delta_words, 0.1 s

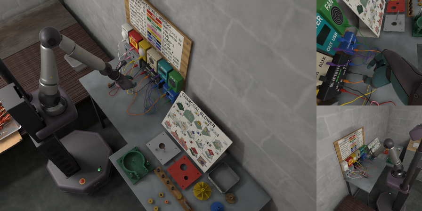R -137 1427 999, 35 71 61, 55 38 -75, 11, tips 15 29 124, 15 65 126, 6 43 74, -10 40 66, -21 39 60. Base. Camera 1634, 1 87 50, 100 -1 0

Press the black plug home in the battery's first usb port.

R left 7 up 4 near 1 tipnear 1 ccw 3 tipright 2 open 13t500488500i500511500m500500500r500500500l500500500 B500500500
